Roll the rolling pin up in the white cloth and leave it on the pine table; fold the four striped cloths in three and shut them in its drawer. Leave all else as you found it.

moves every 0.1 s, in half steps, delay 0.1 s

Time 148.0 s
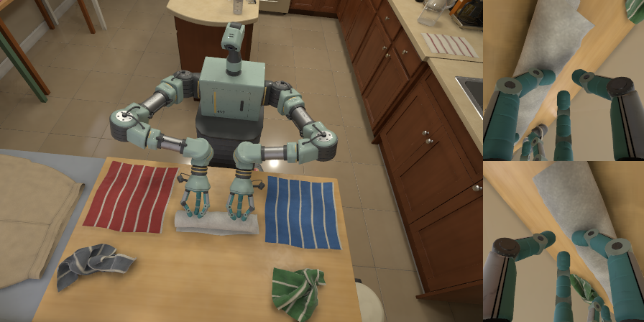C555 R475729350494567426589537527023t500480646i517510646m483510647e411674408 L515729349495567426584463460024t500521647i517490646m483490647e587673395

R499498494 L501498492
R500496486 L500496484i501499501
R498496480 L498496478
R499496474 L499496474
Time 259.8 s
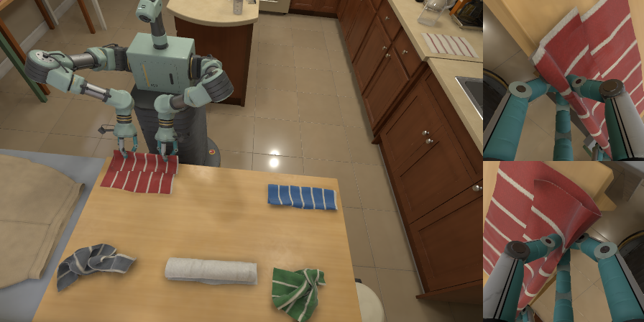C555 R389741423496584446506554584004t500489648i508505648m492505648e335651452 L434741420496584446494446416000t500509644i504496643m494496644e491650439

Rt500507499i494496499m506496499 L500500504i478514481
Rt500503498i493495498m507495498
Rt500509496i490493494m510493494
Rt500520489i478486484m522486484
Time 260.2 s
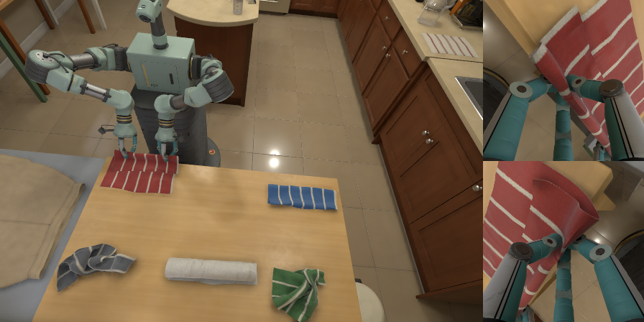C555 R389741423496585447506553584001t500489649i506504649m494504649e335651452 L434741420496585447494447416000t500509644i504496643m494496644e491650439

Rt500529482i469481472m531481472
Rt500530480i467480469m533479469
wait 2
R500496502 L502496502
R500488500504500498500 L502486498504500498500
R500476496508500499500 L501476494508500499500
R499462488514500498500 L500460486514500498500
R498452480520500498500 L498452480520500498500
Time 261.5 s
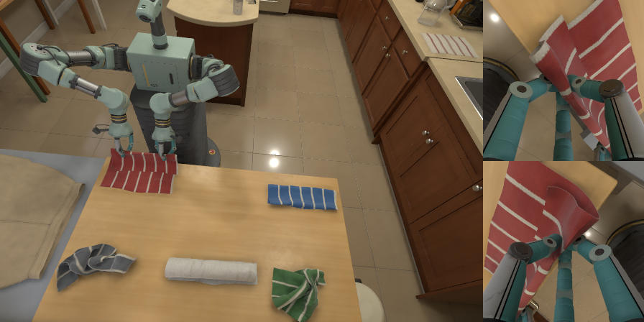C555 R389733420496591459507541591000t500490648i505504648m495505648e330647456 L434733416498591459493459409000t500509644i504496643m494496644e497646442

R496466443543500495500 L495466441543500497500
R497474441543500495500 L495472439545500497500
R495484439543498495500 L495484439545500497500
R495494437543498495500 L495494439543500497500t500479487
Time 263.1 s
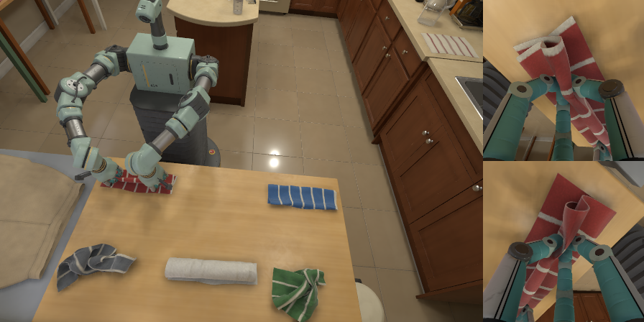C555 R387738392502596527507473596000t500490648i505504648m495505648e357668440 L431738388502596527493527404000t500510645i504496643m494496644e470668431

hold
hold
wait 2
R499498506 L501498506
hold
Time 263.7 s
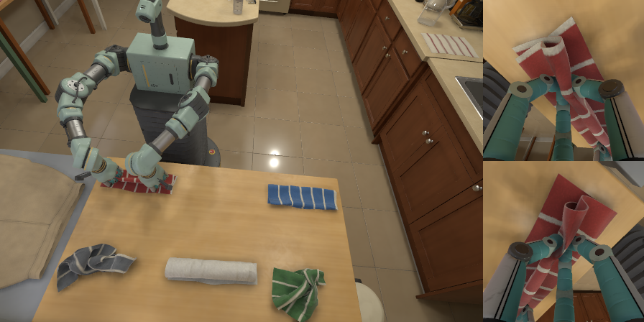C555 R387738391502596527507472596000t500490648i505504648m495505648e357669439 L432738388502596527493527404000t500510645i504496643m494496644e469669430

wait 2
Rt500529481i468480470m532479470
Rt500519487i478486480m522485480 Lt500488492i487509489m515509488
Rt500499496i500499494m499498494 Lt500504498i504499499m497499498
Rt500484498i516508498m483507498 Lt500516502i517491504m484491503
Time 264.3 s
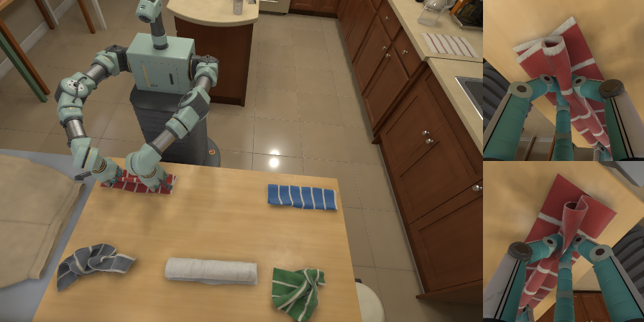C555 R387738392502596527507473596000t500490647i505504648m495505648e357669440 L432738388502596527493527404000t500510645i504496643m494496644e470668430

Rt500482500i519510500m480509500 Lt500517502i520489504m481489503
Rt500483501i518510501m482509501 Li517490504m485491504
Rt500494501i509505501m491505501 Lt500505501i508496502
Ri503501500m498501500 Li502499500m498499500
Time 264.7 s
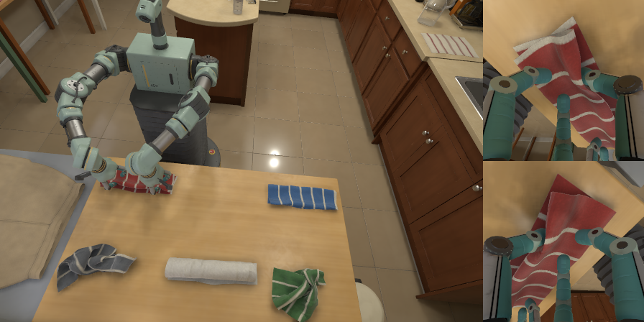C555 R387738392502596527507473596040t500471646i524514646m476514646e357669440 L432738388502596527493527404038t500527647i523486647m477487647e470668430

hold
Rt500501500
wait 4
R500500504494500501500 L502498502494500501500
R500500504486500502500 L502500502486500500500
R498500502473500503500 L502500500474500501500
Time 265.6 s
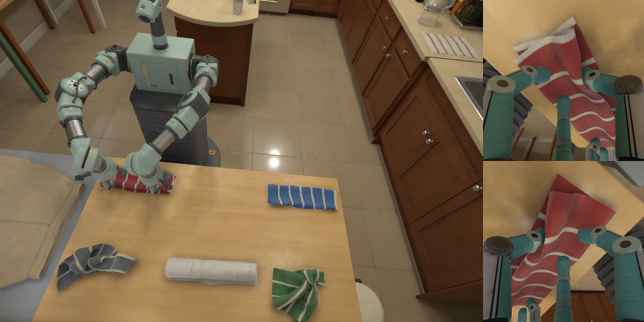C555 R387738392502596527507473596039t500473647i524514646m477514646e356668440 L432738388502596527493527404038t500527647i523487646m476486646e470668430

R498498498464500502500 L500500500466500502500
R498498496457500503500 L500498496457500503500
R501498492455500503500 L499498494455500505500
R501498490455500503500e460472520 L497496490455500505500e545470513
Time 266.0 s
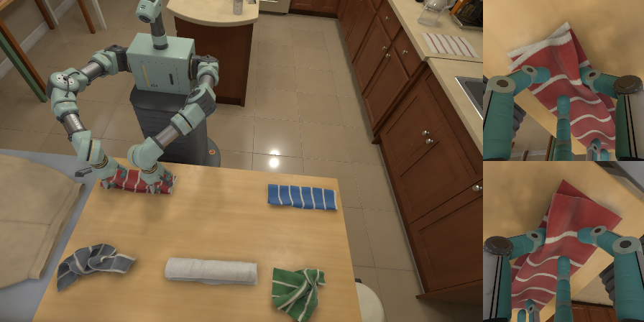C555 R386739390500600508508492599039t500473647i524514646m477514646e346663443 L432739387502600508493508401038t500527647i523487646m476487646e480662432

R502498486457500503500 L497498488457500505500
R500496482458500501500 L498496482459500505500
R499498476460500501500 L499496476459500505500
R497496472460500501500 L497496472461500504500
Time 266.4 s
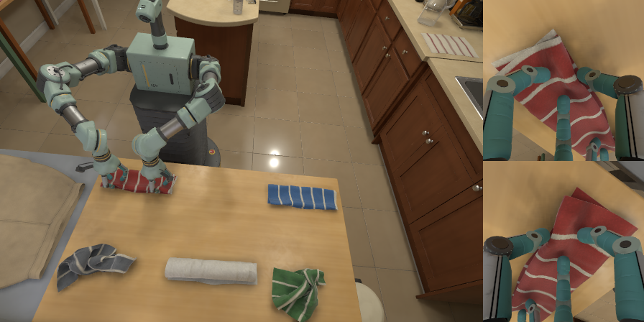C555 R386739388499599488507512599039t500473647i524514646m477514646e342659445 L432739384500599488493488401038t500527647i523487646m476487646e485659434

R497496472461500504500t500495500i504502501m496502501 L497494472461500504500t500504500i504498501m496498501
R498492478463500504500t500487500i511507501m488507501 L498494478463500504500t500513500i511493501m489493501
R499488488466500502500t500485500i513508500m487508500 L500488486465500504500t500515499i513492500m487492500
R500476496470500503500 L498476496470500503500t500511500m490494500
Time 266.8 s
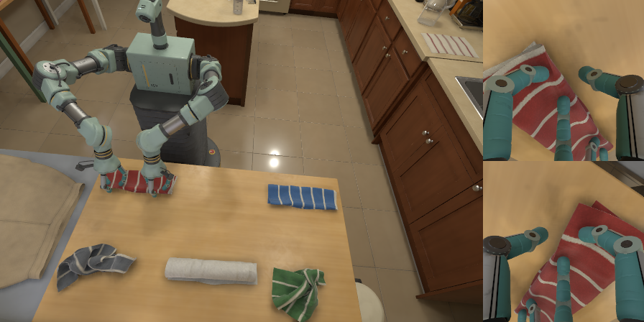C555 R386739382497594465507535593053t500465647i530517647m471517647e339657447 L431738378498594465493465407052t500535647i529483647m471483647e488656435

R502464502474500501500t500499500i501501500m498501500 L498462502473500503500t500501500i502499500m499499500
R502456504476500501500t500494500i505503500m494503500 L499456506476500501500t500505500i506497500m495497500
R501454508478500502500t500486500i512507500m488507500 L501456508478500502500t500513500i512493500m488493500
R502462518m487507500 L502464518t500515500i513493500m487493500
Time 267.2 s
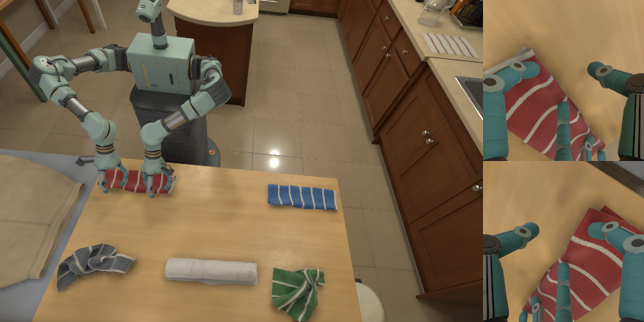C555 R386734381497588453507547588067t500458647i536521647m464521647e337653449 L431734378496588453494453412066t500541647i535479647m465479647e490653437

R503472528 L503472528
R502482534 L504482535
R502490534 L502490534
R501494526 L503494527
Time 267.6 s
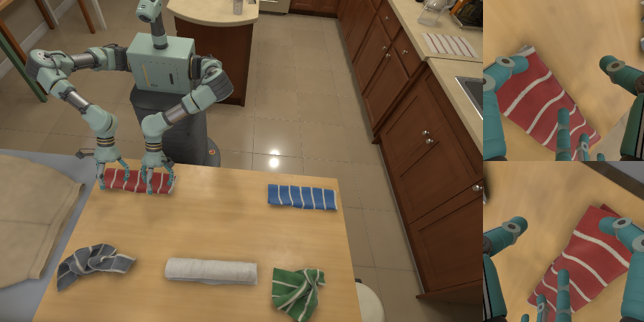C555 R386730384496585447507553585095t500444647i547528647m452527647e336650452 L431729381496585447494447415094t500556647i548473647m453473647e491649439

hold
L501498508500500500500
hold
hold
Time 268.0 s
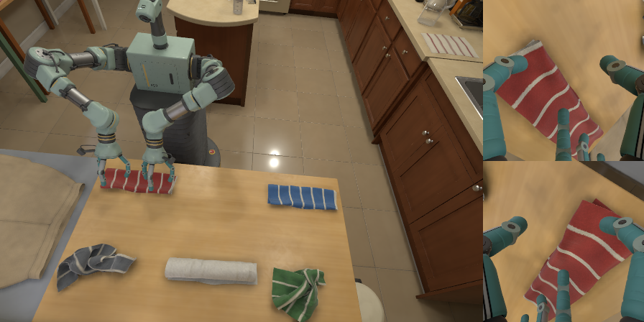C555 R386729387496585447507553585095t500444647i548528647m452528647e335649453 L431729384496585447494447415095t500556647i548472647m452473647e492648440

hold
hold
hold
R502496500 L500496502
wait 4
R501508508 L499508506
R501518512 L501518510e492508495
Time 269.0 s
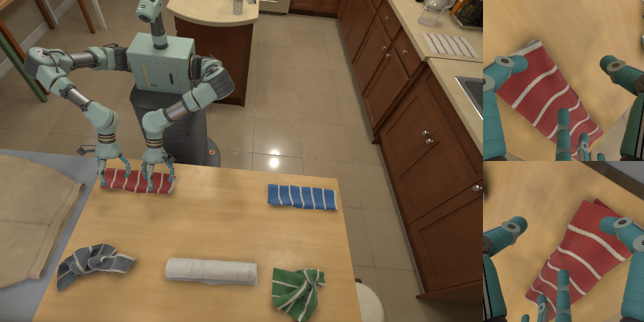C555 R386729387496585447507553585095t500444647i548528646m452528647e335649453 L431729384496585447494447415095t500556647i548472647m452473647e492648440

R501528512 L501528512
R501532510e505518489 L501532510
R501530506 L499530508
R502526504 L500528504
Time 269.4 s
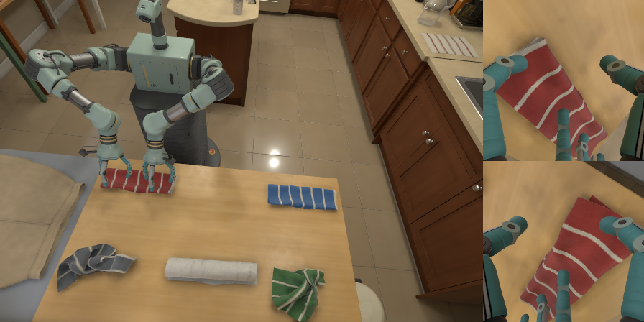C555 R387733388496585447507553585095t500444647i548528646m452528647e335650452 L431732385496585447494447415095t500556647i548472647m452473647e491649439

R502522504 L502522502
R500518502 L502518502
R500514502 L502514502
R500510502 L500512502
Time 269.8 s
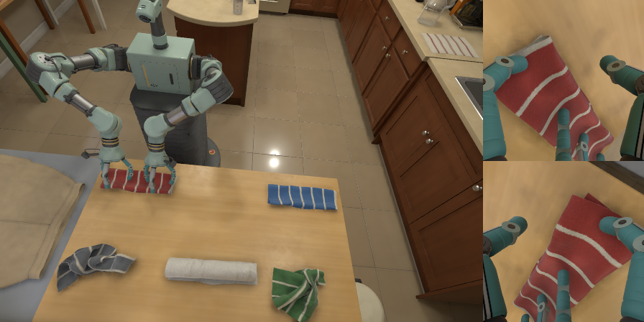C555 R387737388496585447507553585095t500444647i548528646m452528647e336652451 L431737385496585447494447415095t500556647i548472647m452473647e491651438

R502506504 L500506504
R501504506 L499502506
R501502510i501501500 L501500510i500499500m499499500
R500502514 L502500514i500498500
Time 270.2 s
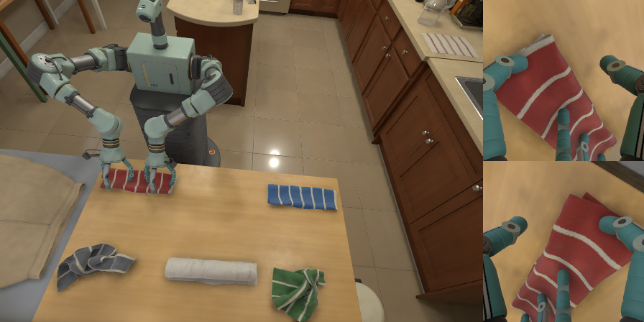C555 R387738389496585447507553585095t500444647i548527646m452527647e336653450 L431738385496585447494447415095t500556647i548473647m452473647e491652437

R500500518m500502500 L502500518
R502500520i501504501 L502500520i500497500
R502500522 L502500522i500496500
R501500524m500503500 L502500522m499498500
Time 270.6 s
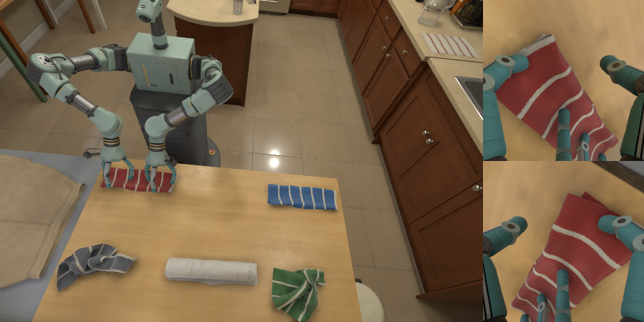C555 R387738391496585447506553585094t500444647i549526647m452527647e335653451 L432738387496585447494447415095t500556647i548474647m452473647e491652438

R501502526i501505500 L503500525i501496500
R501502528 L503500527
R501502528i501506500m499502500 L503500528i501495500m499497500
R503502530 L503500530
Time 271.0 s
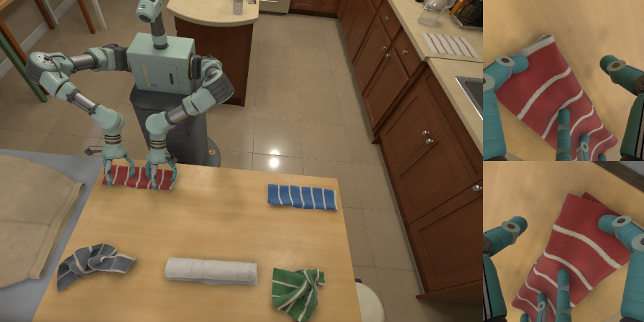C555 R387738394496585447506553585095t500444647i549526647m452527647e335652451 L432738390496585447494447415095t500556647i548473647m451473647e492651438

R502502532i500507500 L502500532m499497499
R502502534m499503500 L504500535
R502502536i501507499m498503499e500494504 L504500537i501495500
R502502538 L504500537
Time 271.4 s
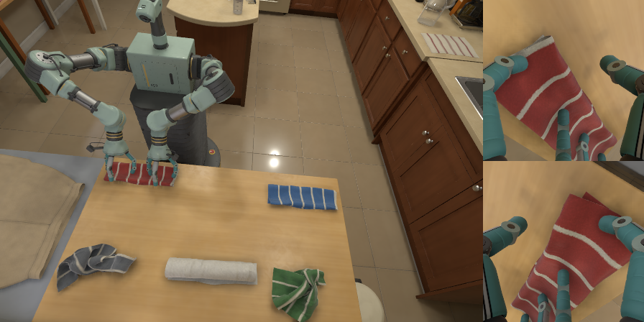C555 R387738398496585447506553585095t500444647i548527647m452528647e334651452 L432738395496585447494447415096t500556647i548473647m451471646e492650439

R502502538 L504500539m500499500e500492504
R501502540i501507500 L503500541i502495500
R503502543 L503502543
R503502545 L503502545m500500501
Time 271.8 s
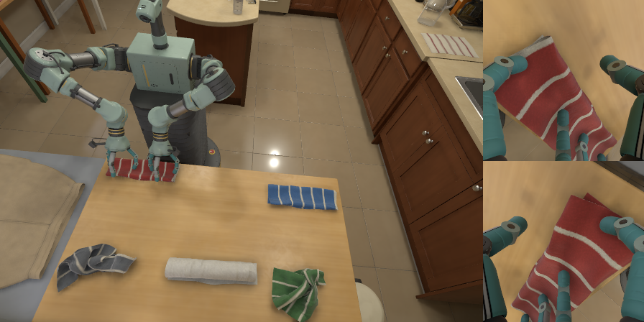C555 R388738404496585447506553585096t500444647i548528646m451529646e334649453 L433738401496585447493447416097t500556647i548472647m451471646e492648440

R503502541 L504502539
R502502534m500501501 L504502533
L504502523
R500502514 Lm500499500
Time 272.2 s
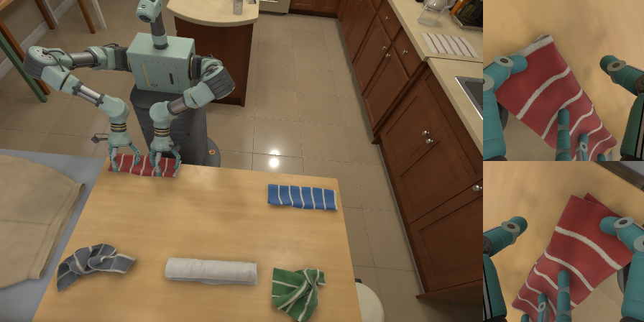C555 R388738409496585447506553585096t500444647i548528646m451529646e334648453 L433738406496585447493447416096t500556647i549472647m452472647e492647440

Ri502506501
Rm500501500
hold
Ri502506500
L500500502
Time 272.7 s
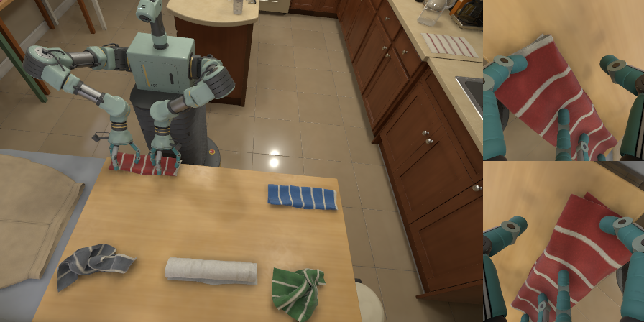C555 R389738411496585447506553585096t500444647i548528647m451528647e334648453 L433738407496585447494447415096t500556647i549472647m452472647e492647440

R498498502 L500496502
R498490504 L500488502
R498480504 L500478502
R500470504m501500500 L500468504
R500462502i502502499m500499500 L500462504i500500499
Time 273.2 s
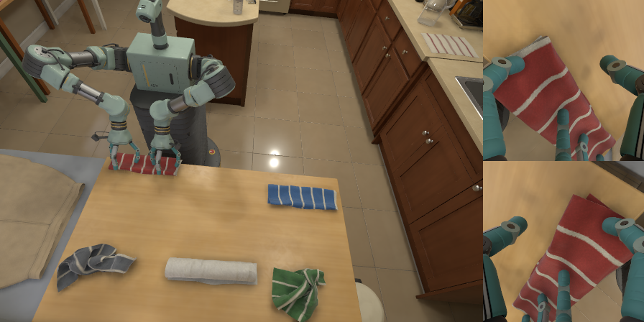C555 R388737411496585448506553585098t500444647i549532647m451529647e334647454 L433737407496585447494447415098t500556647i549468647m452471647e492646441

R502460502i500497500e498476516 L500460504i499503500m500501500e506476517
R500464502i499495500e498478514 L502464502i499504500e504478515
R500472502e501482512 L502470500
R500482502
